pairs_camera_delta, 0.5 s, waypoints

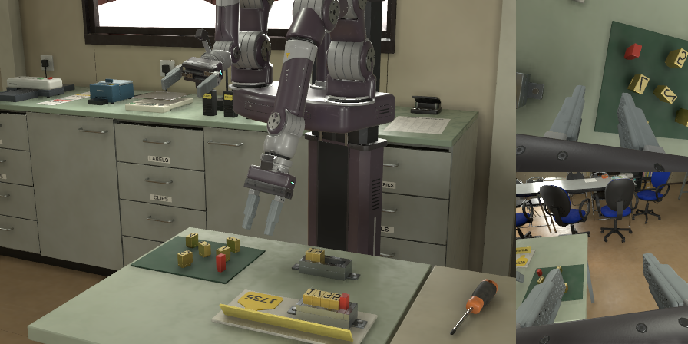R -188 -214 1747, -45 51 -73, -89 -22 40, 94. L 1 115 1472, -26 96 -5, -89 -22 39, 41. Base. Camera 578, -1 -96 -26

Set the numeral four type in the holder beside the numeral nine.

R: position x=+0 y=+0 z=+0 | L: position x=-46 y=-7 z=+22 rotation rx=-4.0 ry=+30.4 rz=+15.8 | base forward=+0 left=+0 turn_left=+0.0
